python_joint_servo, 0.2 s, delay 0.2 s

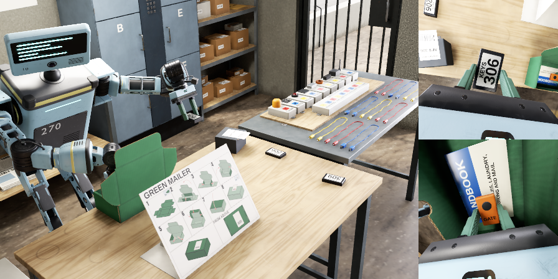R joints 109 12 -89 66 -95 83 -36, 594 -47 31, -1 6 -100, 100 1 -1, 39. L joints 96 58 -40 105 -111 102 34, 561 376 239, 42 -1 -91, 0 -100 1, 51. Torso joints 387. Base. Camera 1947 -868 1021, -65 63 -44, 71 70 -5
right.servo_j([1.906, 0.209, -1.552, 1.157, -1.660, 1.452, -0.632])
right.gripper.move(0.039)
left.servo_j([1.669, 1.008, -0.692, 1.830, -1.934, 1.781, 0.599])
left.gripper.move(0.051)
torso.move(0.387)
base.move(0.000, 0.000, 0.000)

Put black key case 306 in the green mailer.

right.servo_j([1.904, 0.209, -1.553, 1.157, -1.661, 1.451, -0.633])
right.gripper.move(0.054)
left.servo_j([1.662, 0.897, -0.751, 1.879, -2.007, 1.793, 0.726])
left.gripper.move(0.046)
